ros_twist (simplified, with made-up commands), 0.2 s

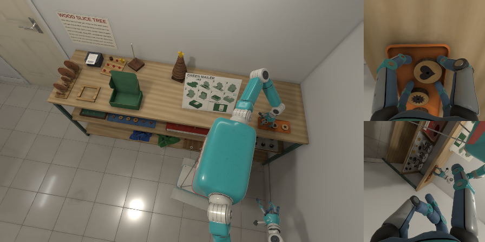R 344 -127 966, -9 88 -47, 19 48 86, 0, tips 0 23 84, 73 0 123, 0 12 125, -67 0 127. L 302 517 816, 0 -1 -100, -81 59 0, 69, tips 0 41 123, 41 0 123, 0 -41 123, -41 0 123. Base. Camera -180 -367 2176, -10 43 -90, 95 32 5

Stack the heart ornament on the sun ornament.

right_twist: {linear: {x: 0.000, y: 0.000, z: 0.000}, angular: {x: 0.00, y: 0.00, z: 0.00}}
right_gripper: {position: 0.000}
right_thumb: {thumb_x: 0.000, thumb_y: 0.000, thumb_z: 0.000}
right_index: {index_x: 0.000, index_y: 0.000, index_z: 0.000}
right_middle: {middle_x: 0.000, middle_y: 0.000, middle_z: 0.000}
right_ring: {ring_x: 0.000, ring_y: 0.000, ring_z: 0.000}
left_twist: {linear: {x: 0.000, y: 0.003, z: 0.013}, angular: {x: 0.00, y: 0.00, z: 0.00}}
left_gripper: {position: 0.060}
left_thumb: {thumb_x: 0.000, thumb_y: -0.026, thumb_z: -0.001}
left_index: {index_x: -0.026, index_y: 0.000, index_z: -0.002}
left_middle: {middle_x: 0.000, middle_y: 0.026, middle_z: -0.003}
left_ring: {ring_x: 0.024, ring_y: 0.000, ring_z: 0.000}
cmd_vel: {linear: {x: 0.000, y: 0.000}, angular: {z: 0.00}}
